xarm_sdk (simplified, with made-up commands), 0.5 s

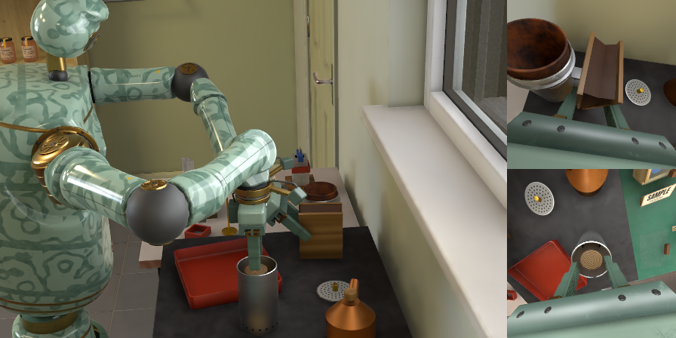R 405 -323 155, 0 0 -100, -33 -94 0, 46. L 571 -120 79, 66 -24 -71, -34 -94 -1, 44. Base. Camera 90 -1549 885, 23 89 -40, 96 -27 -5
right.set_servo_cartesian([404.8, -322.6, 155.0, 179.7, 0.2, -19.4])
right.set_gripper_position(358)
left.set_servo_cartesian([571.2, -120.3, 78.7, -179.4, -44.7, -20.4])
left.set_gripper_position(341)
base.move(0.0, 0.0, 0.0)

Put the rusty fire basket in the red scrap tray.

right.set_servo_cartesian([404.8, -322.9, 163.6, 179.7, 0.3, -19.5])
left.set_servo_cartesian([571.2, -120.2, 78.9, -179.5, -44.7, -20.4])
left.set_gripper_position(264)
base.move(0.0, -0.1, 0.0)
